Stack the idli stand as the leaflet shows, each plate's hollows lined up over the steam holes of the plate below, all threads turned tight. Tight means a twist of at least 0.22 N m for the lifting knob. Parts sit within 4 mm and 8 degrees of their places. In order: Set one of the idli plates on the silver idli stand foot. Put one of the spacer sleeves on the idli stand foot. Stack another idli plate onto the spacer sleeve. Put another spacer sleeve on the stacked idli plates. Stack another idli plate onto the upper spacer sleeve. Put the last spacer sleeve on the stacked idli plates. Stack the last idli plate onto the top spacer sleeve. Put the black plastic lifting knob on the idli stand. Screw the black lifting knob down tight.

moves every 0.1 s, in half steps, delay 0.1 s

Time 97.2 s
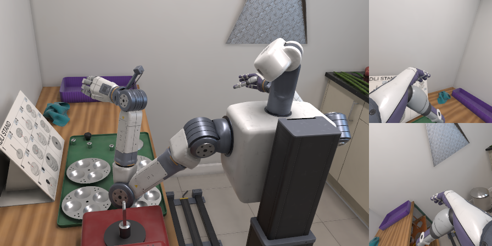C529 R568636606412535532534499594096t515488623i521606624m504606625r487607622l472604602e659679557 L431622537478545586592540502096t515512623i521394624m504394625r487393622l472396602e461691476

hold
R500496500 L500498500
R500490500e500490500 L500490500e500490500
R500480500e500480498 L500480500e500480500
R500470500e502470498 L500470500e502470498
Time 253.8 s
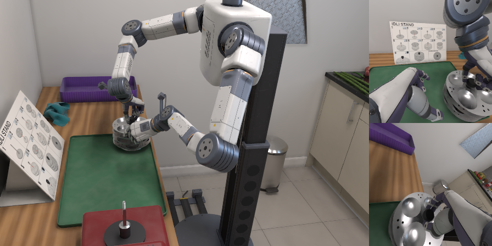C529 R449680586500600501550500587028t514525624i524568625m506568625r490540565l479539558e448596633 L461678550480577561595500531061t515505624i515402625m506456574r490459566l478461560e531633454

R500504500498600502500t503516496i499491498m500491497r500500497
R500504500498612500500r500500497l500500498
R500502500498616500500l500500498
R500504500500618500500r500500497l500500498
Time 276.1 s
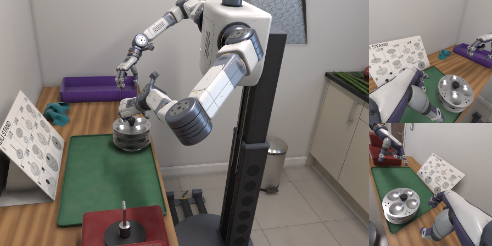C529 R442655623514596475431491428060t515509624i524584625m506584625r490540566l479539559e506574701 L457654549506581558599502487068t515510624i515397625m506456574r490460566l479461559e508601441

done
